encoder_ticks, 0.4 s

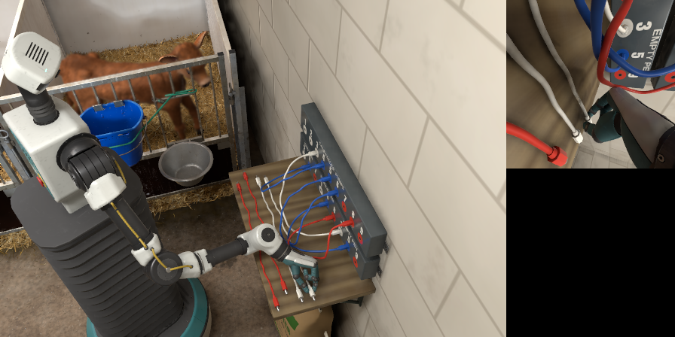R joints -1 39 76 -18 -58 24, 368 -655 21, -30 -65 -70, 91 -42 1, 0, tips 15 37 123, 16 60 126, 6 45 65, -10 41 57, -21 40 52. Torso joints 427. Base. Camera -161 -1123 1350, 40 54 -74, 76 -64 -5
2036,2496,2915,1847,1387,2318,0,15,37,123,16,60,126,6,45,65,-10,41,57,-21,40,52,427,0,0,2048

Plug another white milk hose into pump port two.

1774,2643,3206,1911,1274,2399,0,17,56,117,20,35,116,6,45,63,-10,42,56,-21,41,51,427,0,0,2048
